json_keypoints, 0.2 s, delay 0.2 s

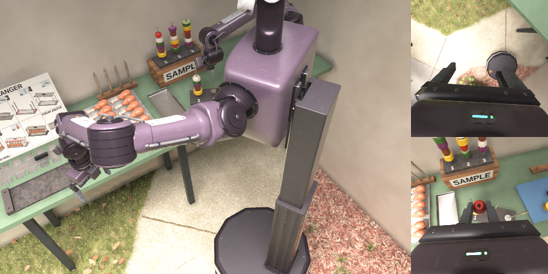R 494 -333 237, 56 -44 -70, -62 -78 0, 30. L 452 430 292, 0 0 -100, 0 -100 0, 110. Base. Camera -237 761 1245, 37 -54 -76, -86 -50 -7
{"right": {"points": [427.4, -280.6, 321.4, 509.9, -313.9, 237.0, 479.0, -352.9, 237.0]}, "left": {"points": [452.3, 430.3, 412.5, 452.1, 365.2, 292.6, 452.1, 495.2, 292.4]}, "base": [0.0, 0.0, 0.000]}

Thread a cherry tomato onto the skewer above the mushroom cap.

{"right": {"points": [454.3, -261.1, 321.4, 534.1, -297.5, 236.6, 506.6, -331.7, 236.7]}, "left": {"points": [451.8, 430.8, 412.5, 451.5, 365.7, 292.5, 451.5, 495.7, 292.4]}, "base": [0.0, 0.2, 0.000]}
